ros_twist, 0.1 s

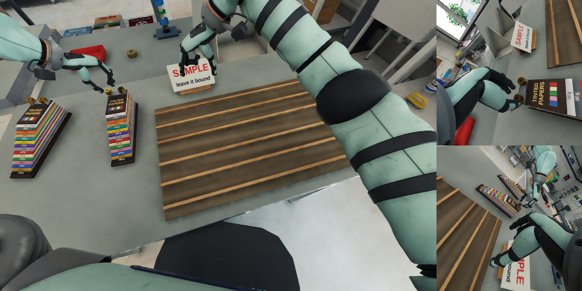R 544 132 152, 0 0 -100, -16 99 0, 50, tips 13 -3 104, 12 82 105, 5 36 62. L 513 424 106, 0 0 -100, -91 41 0, 22, tips 13 -22 104, 20 -57 105, 5 -57 105. Base. Head 9 49. Camera 177 14 424, 48 10 -87, 15 -99 -3

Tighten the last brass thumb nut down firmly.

right_twist: {linear: {x: 0.003, y: 0.002, z: -0.002}, angular: {x: 0.00, y: 0.00, z: 0.00}}
right_gripper: {position: 0.050}
right_thumb: {thumb_x: 0.000, thumb_y: 0.000, thumb_z: 0.000}
right_index: {index_x: 0.000, index_y: 0.000, index_z: 0.000}
right_middle: {middle_x: 0.000, middle_y: 0.000, middle_z: 0.000}
left_twist: {linear: {x: 0.000, y: 0.000, z: 0.000}, angular: {x: 0.00, y: 0.00, z: 0.00}}
left_gripper: {position: 0.022}
left_thumb: {thumb_x: 0.000, thumb_y: 0.000, thumb_z: 0.000}
left_index: {index_x: 0.000, index_y: 0.000, index_z: 0.000}
left_middle: {middle_x: 0.000, middle_y: 0.000, middle_z: 0.000}
cmd_vel: {linear: {x: 0.000, y: 0.000}, angular: {z: 0.00}}
head: {pan: 0.00, tilt: 0.00}
